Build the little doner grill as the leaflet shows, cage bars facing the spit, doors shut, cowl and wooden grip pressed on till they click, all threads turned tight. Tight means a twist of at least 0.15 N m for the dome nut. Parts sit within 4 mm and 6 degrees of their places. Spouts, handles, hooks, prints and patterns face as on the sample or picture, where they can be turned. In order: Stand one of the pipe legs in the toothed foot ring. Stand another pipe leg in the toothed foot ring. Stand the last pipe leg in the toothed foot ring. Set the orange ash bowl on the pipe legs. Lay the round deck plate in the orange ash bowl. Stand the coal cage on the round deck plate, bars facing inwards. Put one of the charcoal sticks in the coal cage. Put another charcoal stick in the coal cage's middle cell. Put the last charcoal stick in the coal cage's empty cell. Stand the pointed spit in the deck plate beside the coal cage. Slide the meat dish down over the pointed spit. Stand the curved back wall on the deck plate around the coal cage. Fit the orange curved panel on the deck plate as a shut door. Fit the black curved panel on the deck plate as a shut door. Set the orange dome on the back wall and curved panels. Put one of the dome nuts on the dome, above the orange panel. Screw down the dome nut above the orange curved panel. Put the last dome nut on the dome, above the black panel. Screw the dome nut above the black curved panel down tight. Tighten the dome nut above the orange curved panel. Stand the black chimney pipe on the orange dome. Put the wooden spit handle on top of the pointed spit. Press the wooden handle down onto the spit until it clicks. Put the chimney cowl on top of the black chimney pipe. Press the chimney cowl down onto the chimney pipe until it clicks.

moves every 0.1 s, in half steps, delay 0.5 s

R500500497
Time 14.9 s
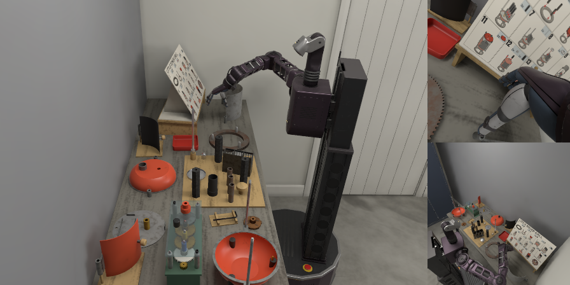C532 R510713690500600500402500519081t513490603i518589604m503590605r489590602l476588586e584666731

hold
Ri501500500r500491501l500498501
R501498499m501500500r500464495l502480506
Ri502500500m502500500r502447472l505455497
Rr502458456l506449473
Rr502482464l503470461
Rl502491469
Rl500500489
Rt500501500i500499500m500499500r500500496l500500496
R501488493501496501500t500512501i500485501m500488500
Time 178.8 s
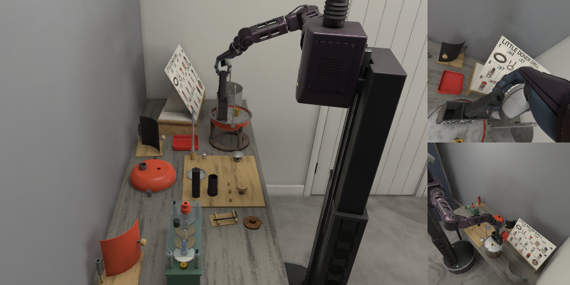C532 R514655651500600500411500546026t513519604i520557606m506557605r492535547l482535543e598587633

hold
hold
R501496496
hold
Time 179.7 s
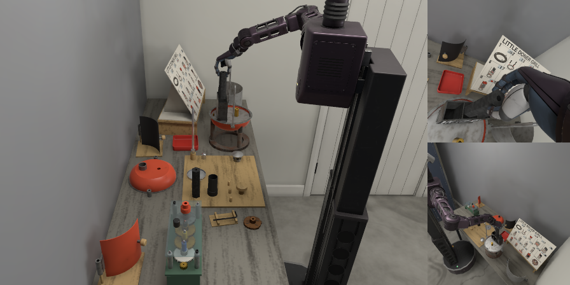C532 R514655650500600500411500546026t512518604i521556606m505557605r491536547l482535543e598588633

R500558497t502515497
R500562497501502499500
R500560497503502500500
R500552497
R500540497
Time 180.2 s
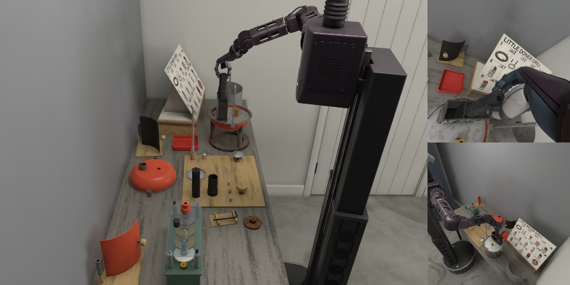C532 R514659650500600500411500546026t512518604i521556606m505557605r491536547l482535543e597589633

R500528497500502500500e484510499
R501520499
R500510497
R501504496
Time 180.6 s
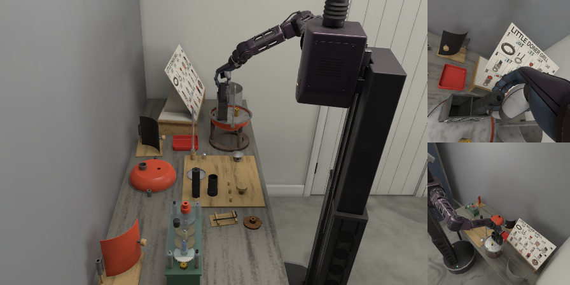C532 R514671650501600501412500547026t513519605i521557606m505557605r491536547l482535543e593594633

hold
hold
hold
Rt501507499i499496499m500497499
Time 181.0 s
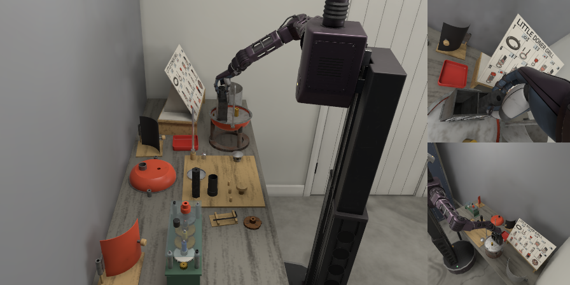C532 R514678651501600501412500548026t513519605i521557606m505557605r491536547l482535543e590597633

Rt500499500i500499500m500499500
Rt500498500i500502500m500502500
Rt500496500i500504500m500504500
Rt500493500i500511500m500510500r500500501l500500501
Rt500495500i500509500m500508500r501497503l500499503
Rt500498500i499505500r500499504l500499502
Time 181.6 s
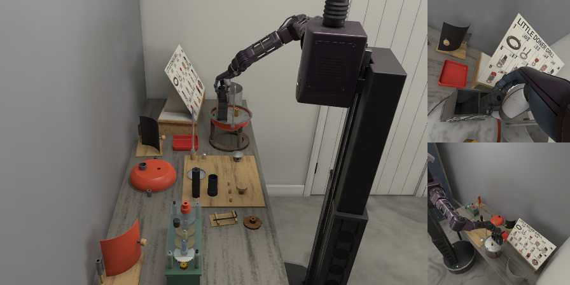C532 R514678650501600501412500548026t513518605i521557606m505557605r491536547l482535543e590597633

Rm500501500r500499503l501499504
Rr500501504l500500503
R500496497
Rl500500501
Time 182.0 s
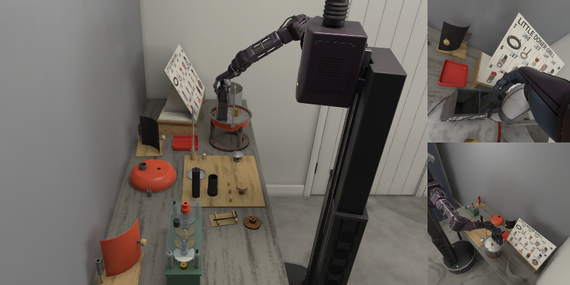C532 R514679650501600501412500548040t513512605i521565606m505564605r491536548l481535544e590597633

Rr500500501l501500501
R500498497
Rr500499501
Rl500499501
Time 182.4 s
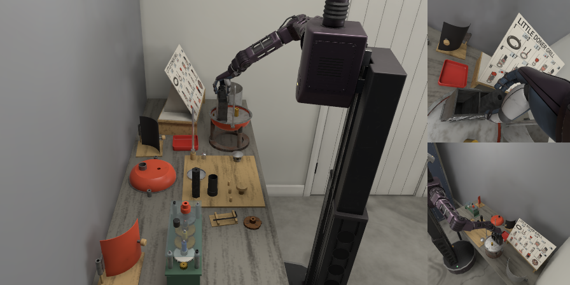C532 R514679650501600501412500548043t513512605i520567606m505567605r492535553l482534548e590597633

hold
Rr500500501
R500498497t500498500i500501500m500502500
R500490497
R500478497t500499500
R501462496
R500452492500498500500
R496454476500494497500
R489466455500486494500
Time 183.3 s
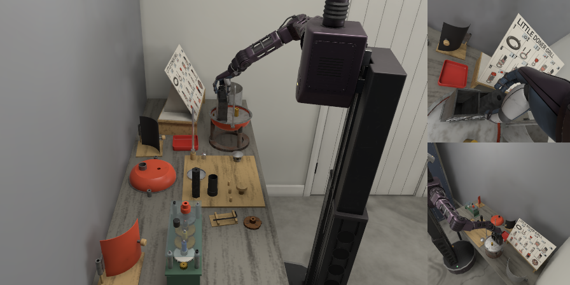C532 R514678650501600501412500548043t513511605i520567606m505567605r492534555l482533550e590597633

R480484427500476492500
R474500404499468490500
R473510391499464490500
R473516388499464490500
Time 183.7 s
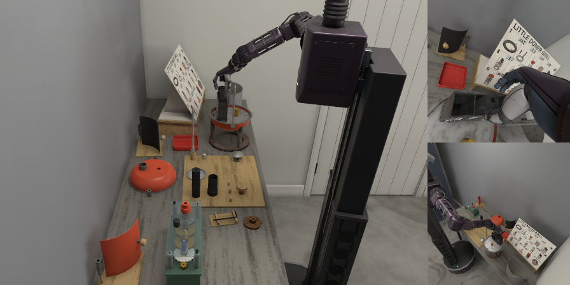C532 R514672650501600502412500548045t513510605i520568606m505569605r492534555l482533550e592593633

R473520388500464492500
R473524391500464494500
R474526390500464494500e449530489
R474528390500464494500
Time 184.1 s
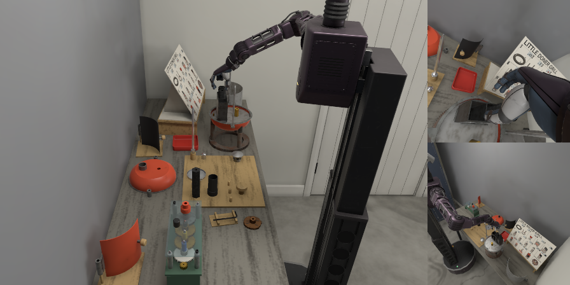C532 R511668637506600502406505534045t513510605i520568606m505569605r492534555l482533550e591593633

R473530391500464497500
R473534391500464497500
R474534393500464500500
R476534394500464500500
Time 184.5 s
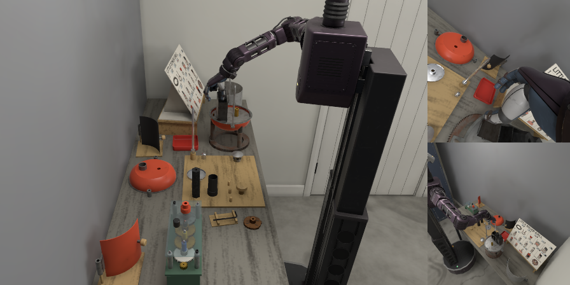C532 R506672615511599504401510510045t513510605i520568606m505569605r492534555l482533550e583600632

R477536395499464501500
R477538395497464503500e441534458
R476542397496464504500
R474544398494466506500
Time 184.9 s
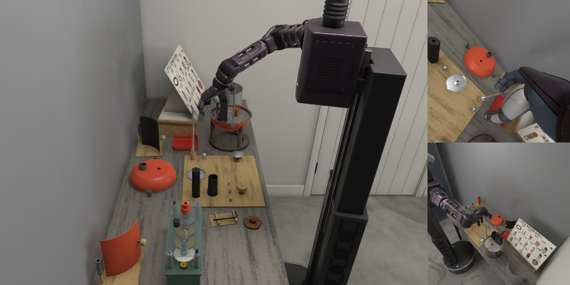C532 R500678593512599507402513484045t513510605i520568606m505569605r492534555l482533550e571607628

R477548401492466506500
R479550402492466506500
R481550414490470507500
R484550425489474506500
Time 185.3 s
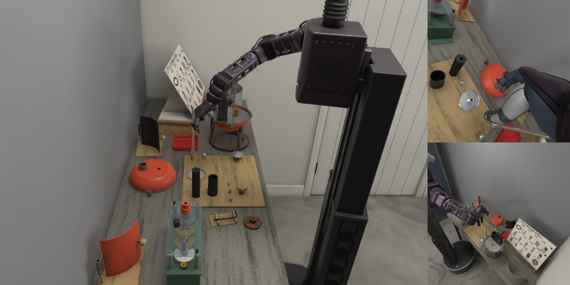C532 R495686572510599510409513460045t513510605i520568606m505569605r492534555l482533550e559616620

R487542448492480506500
R491532469493486504500
R497518486
hold
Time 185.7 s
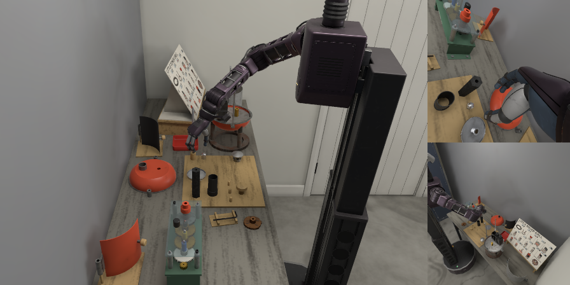C532 R490695552504600506422507438046t513510605i520568606m505569605r492534555l482533550e548623608

hold
hold
hold
hold
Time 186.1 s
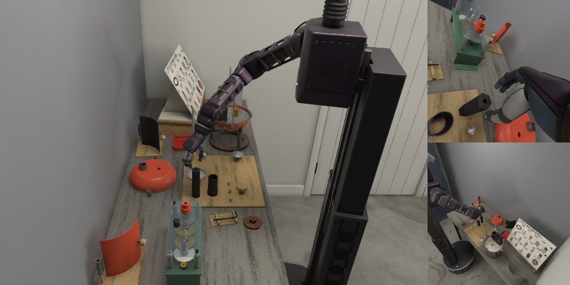C532 R487704541500600501432501427046t513510605i520568606m505569605r492534555l482533550e543627599

hold
R504500499
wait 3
R503502497500494500500
R503502497500486500500
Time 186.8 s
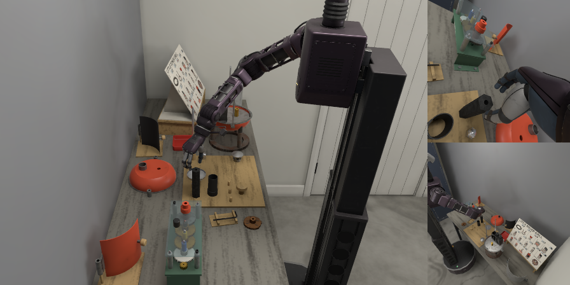C532 R487705541500600500432500427046t513510605i520568606m505569605r492534555l482533550e542628599

R503504497501478499500
R504506499501474499500e469472492
R506508497501472501500
R504508499501472501500
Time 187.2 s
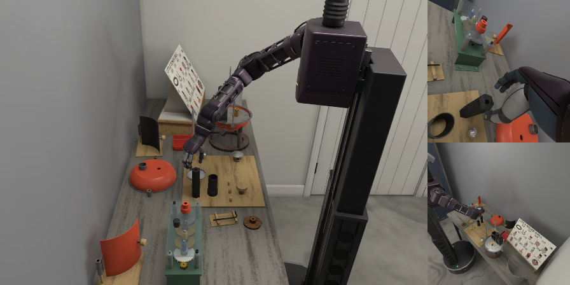C532 R487705541500600500432500427046t513510605i520568606m505569605r492534555l482533550e543628599

R506518497500478500500
R504528496499484499500
R504532496
R501528499
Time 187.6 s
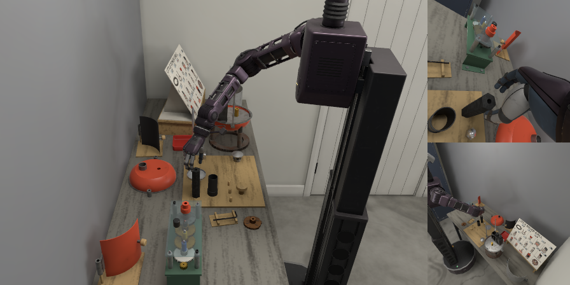C532 R488707541500600500444501417046t513510605i520568606m505569605r492534555l482533550e538624598

R501518499501500501500
hold
hold
hold
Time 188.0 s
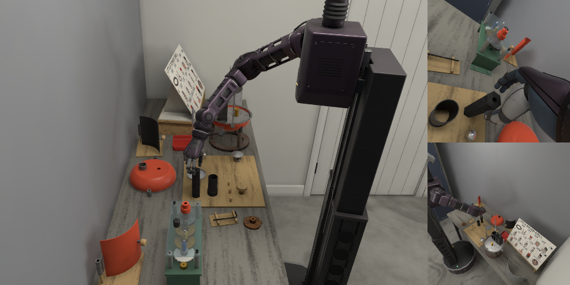C532 R489711540500600500456500410046t513510605i520568606m505569605r492534555l482533550e538626595

Rt500505500i500495500m500495500
hold
Rt500505500i500494500m500495500
Rt500505500i500494500m500495500
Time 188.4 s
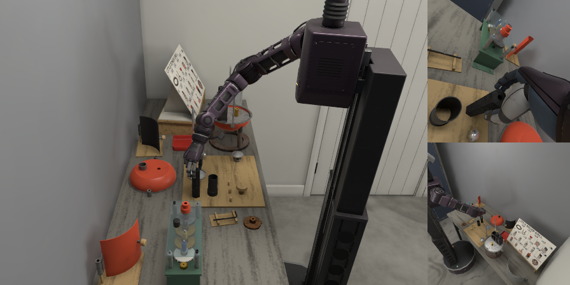C532 R489714540500600500457500410046t513510605i520568606m505569605r492534555l482533550e539629593

Rt500504500i500493500m500495500
Rt500505500i500493500m500495500
Rt500505500m500495500
Rt500500499i500499499m500495500
Rt500505499i499495499m500499499
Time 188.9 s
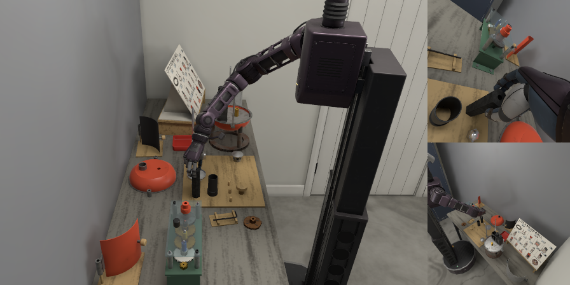C532 R489714540500600500457500410036t513515605i520563606m505564605r492534555l482533550e539629593

Rt501511497i499493498m500497498r500500498l500500499
Rt501517496i499491498m500496498l501500498
Rm500495498r500500498
Rm500494498r500500498l501501498
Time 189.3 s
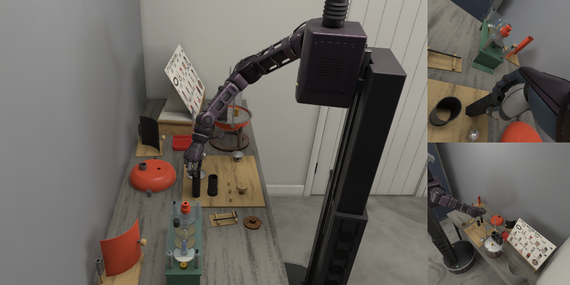C532 R489714540500600500457500410028t513518605i520557606m505558606r492534555l482533550e539629593

Rr500500498l501500498
Rt502515497r500500498l500500498
hold
Rr500500498l500500498
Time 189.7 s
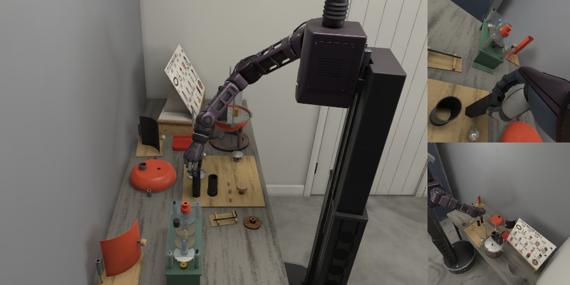C532 R489714541500600500457500410026t512518604i520556606m505558605r492534554l482533549e539629593

R500498497
R500488497
R501478499r500500498l500501499
R501474499e490474516
R501476499
R501484499
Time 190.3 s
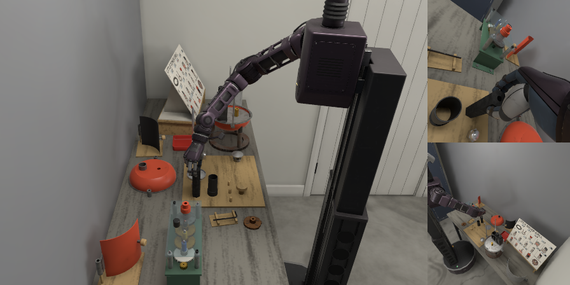C532 R489714540500600500457500410026t512519604i520556606m505558605r492534551l482533546e539629593

Rr500501499l500501499
hold
hold
R501482504499502501500
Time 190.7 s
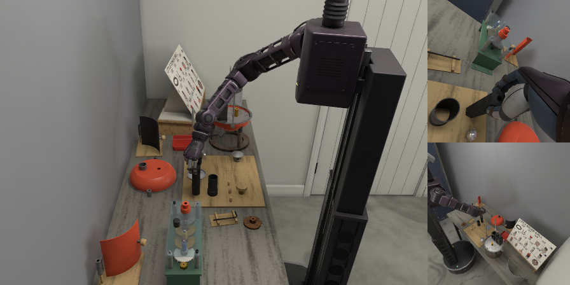C532 R489711540500600500457500410026t512519604i520556606m505558605r492534549l482534544e538627595

R501462516496506501500t503515496r499501499
R506444540494510503500
R509436562494512503500
R513432581494512503500
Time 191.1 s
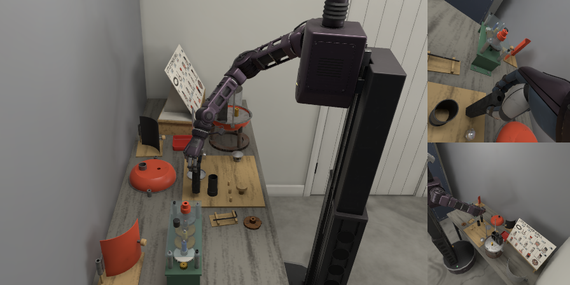C532 R489709541500600500457500410026t512519604i520556606m505558605r492535548l482535543e537625596

R516432586493512501500
R520434590496512501500e564456569
R520436590496514501500e564454561
R523438590497514500500e567456555
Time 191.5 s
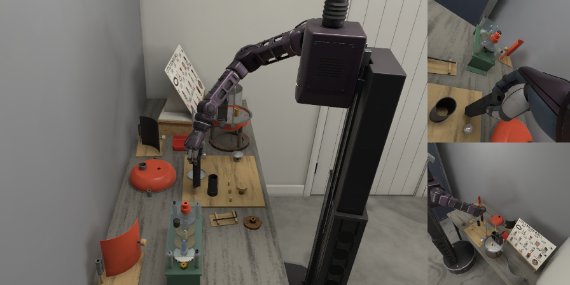C532 R489701546499600498452497412026t513519604i520557606m505558605r491536547l482535543e539621602

R524438592499514501500t501514497i499490497e569456549
R526440593500514500500
R527440595500514500500
R529440593501514499500
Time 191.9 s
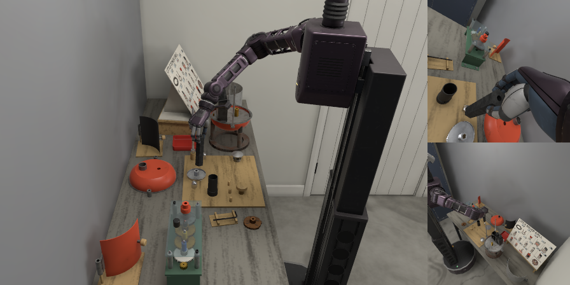C532 R492688564496600494445493417026t514519604i520557606m505558605r491536547l482535543e550612616

R527440592501514499500
R527442592501516499500
R529444593500516497500
R530444595501516496500
